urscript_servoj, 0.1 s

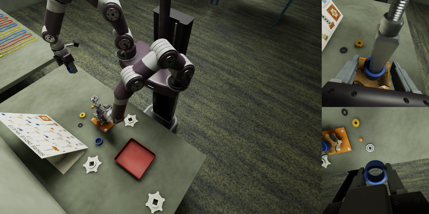R joints 38 10 23 110 1 37 -37, 325 -396 314, 0 1 -100, -3 -100 -1, 47. L joints -26 41 65 55 -79 -49 -157, 390 -160 137, -2 -82 -57, -100 2 0, 72. Torso joints 801. Base. Camera 585 408 1001, -45 -27 -85, -57 82 4
servoj([0.6652, 0.1783, 0.3994, 1.9211, 0.0114, 0.6420, -0.6460]) # right
rq_move(129) # right
servoj([-0.4587, 0.7177, 1.1260, 0.9571, -1.3864, -0.8605, -2.7342]) # left
rq_move(61) # left
set_torso([0.801])
set_base([0.000, 0.000, 0.0000])

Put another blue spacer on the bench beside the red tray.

rq_move(155) # right
servoj([-0.4674, 0.7412, 1.1217, 0.9384, -1.3738, -0.8578, -2.7378]) # left
set_base([0.000, 0.000, -0.0001])
